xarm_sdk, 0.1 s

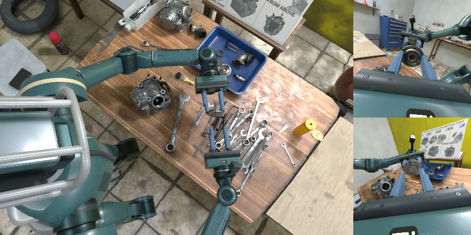R 507 5 219, 21 98 0, 98 -21 1, 34. L 524 85 212, -20 -98 4, -98 20 -1, 43. Base. Camera 290 -184 1098, 11 30 -95, 96 -29 2
right.set_servo_cartesian([507.4, 4.8, 218.5, 97.3, -89.5, 160.5])
right.set_gripper_position(265)
left.set_servo_cartesian([523.8, 84.6, 211.8, -8.2, -87.5, 86.7])
left.set_gripper_position(329)
base.move(0.0, 0.0, 0.0)

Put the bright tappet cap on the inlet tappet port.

right.set_servo_cartesian([507.6, 4.7, 217.7, 95.3, -89.5, 162.6])
left.set_servo_cartesian([524.1, 84.1, 210.4, -7.9, -87.6, 86.3])
left.set_gripper_position(245)
base.move(0.1, 0.1, 0.0)
